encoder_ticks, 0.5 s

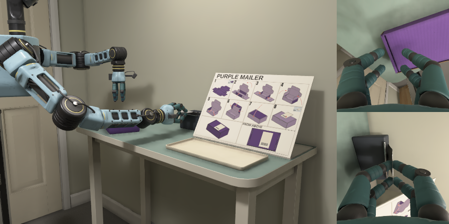R joints 37 27 -46 68 12 7 31, 714 -124 892, 88 48 -1, 1 1 100, 0, tips 19 -6 130, 19 5 130, -19 6 130, -19 -5 130. L joints 82 39 -78 101 85 -98 137, 473 135 933, 0 0 -100, -25 -97 0, 30, tips 18 23 131, 19 -23 131, -19 -23 131, -19 23 131. Torso joints 653. Base. Camera 267 -1377 1126, 29 94 -17, 96 -29 0
2472,2350,1528,2820,2185,2126,2401,0,19,-6,130,19,5,130,-19,6,130,-19,-5,130,2985,2487,1157,3194,3018,936,3607,30,18,23,131,19,-23,131,-19,-23,131,-19,23,131,653,0,0,2048

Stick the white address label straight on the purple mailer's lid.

2407,2534,1538,3272,2154,1682,2553,0,19,6,123,19,-16,118,-19,-16,118,-19,17,118,2984,2487,1156,3194,3017,936,3607,30,19,23,131,19,-23,130,-19,-23,131,-19,23,131,653,0,0,2048
